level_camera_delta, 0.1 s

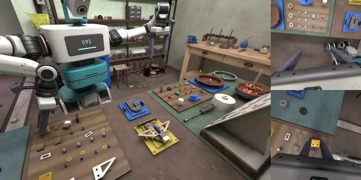R -383 417 363, -32 93 -17, -61 -6 79, 37. L 154 226 842, 0 100 0, -74 0 -68, 128. Base. Camera 444, 1 52 85, 100 -2 0

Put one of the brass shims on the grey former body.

R500478501500500500490 L500500500 B500500500
